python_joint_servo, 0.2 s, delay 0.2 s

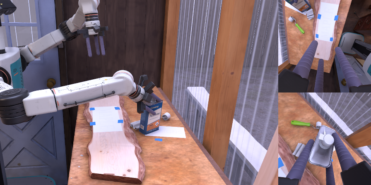R joints 100 62 87 82 96 55 -102, 803 -349 159, 64 45 -62, 70 -1 72, 59. L joints 119 2 105 67 59 133 -43, 554 -138 357, 13 -13 -98, -91 -40 -7, 58. Torso joints 678. Camera 551 -1428 640, 16 92 -35, 99 -15 4
right.servo_j([1.746, 1.091, 1.514, 1.429, 1.678, 0.954, -1.785])
right.gripper.move(0.059)
left.servo_j([2.081, 0.039, 1.834, 1.170, 1.024, 2.314, -0.755])
left.gripper.move(0.058)
torso.move(0.678)

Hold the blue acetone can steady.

right.servo_j([1.746, 1.092, 1.515, 1.430, 1.680, 0.954, -1.785])
right.gripper.move(0.108)
